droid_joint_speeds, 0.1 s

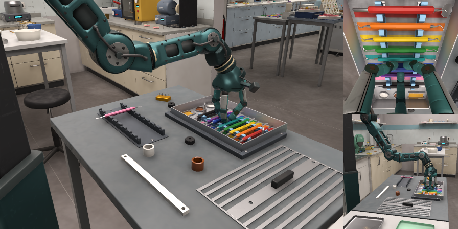R joints 50 27 70 -16 -60 -155, 392 -410 29, 0 0 -100, -32 95 0, 15, tips 0 -16 151, 13 7 151, -14 8 152. Torso joints 819. Base. Camera -418 -412 402, 89 19 -42, 20 -98 -2

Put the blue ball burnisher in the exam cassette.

[0.00, 0.00, 0.00, 0.00, 0.00, 0.00, 0.85, 0.000, 0.000, 0.000, 0.000, 0.000, 0.000, 0.000, 0.000, 0.000, 0.000, 0.000, 0.000, 0.00]
